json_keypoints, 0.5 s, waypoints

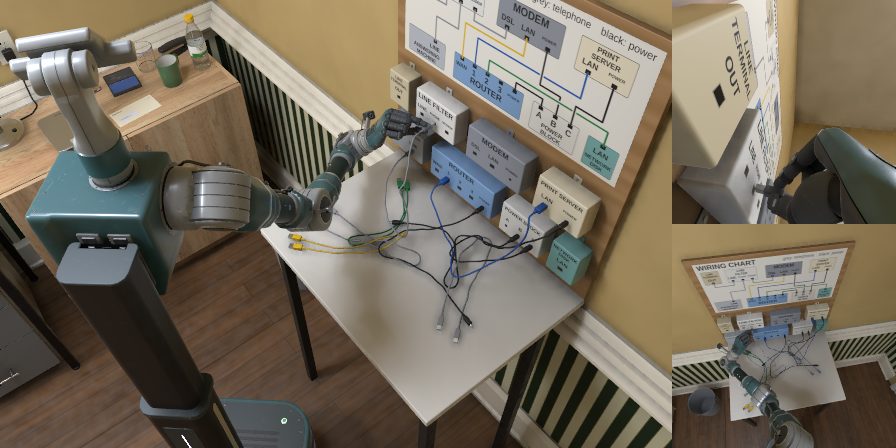R 518 -523 257, -24 -97 4, -15 7 99, 0, tips 16 35 125, 17 55 126, 7 45 63, -10 43 56, -22 42 51. Base. Camera -626 -485 1248, 64 11 -76, 8 -99 -8
{"arm": {"points": [546.3, -406.7, 253.0, 519.0, -523.9, 247.4, 516.1, -522.4, 267.1], "thumb": [15.8, 35.1, 125.1], "index": [16.8, 54.8, 126.3], "middle": [6.7, 45.0, 62.8], "ring": [-10.3, 42.8, 55.8], "little": [-21.8, 41.8, 51.1]}, "base": [0.0, 0.0, 0.000]}

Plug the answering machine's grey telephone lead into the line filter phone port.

{"arm": {"points": [550.8, -411.8, 252.2, 523.5, -528.9, 246.7, 520.6, -527.5, 266.4], "thumb": [16.3, 50.5, 119.9], "index": [18.9, 39.4, 120.5], "middle": [6.7, 44.5, 63.1], "ring": [-10.5, 42.5, 55.9], "little": [-21.2, 41.1, 51.4]}}
